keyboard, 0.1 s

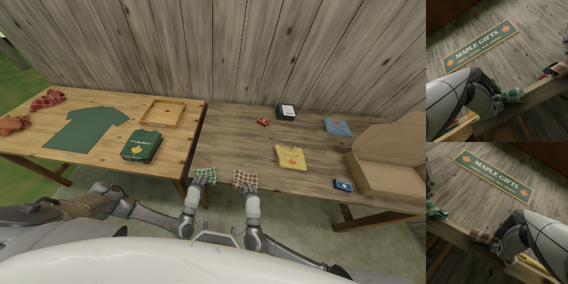R 164 717 270, -1 50 87, 8 -87 49, 2, tips 17 41 134, 24 59 135, 6 58 135, -11 56 132. L -49 717 303, 27 50 82, -7 86 -50, 5, tips 17 -42 133, 26 -65 136, 6 -61 134, -11 -58 132. Base. Head 9 52. Camera 732, 0 78 62, 100 0 0

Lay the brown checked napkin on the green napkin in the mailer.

R> a1 r1 x2 thumb 0 0 -1 L> r2 x5
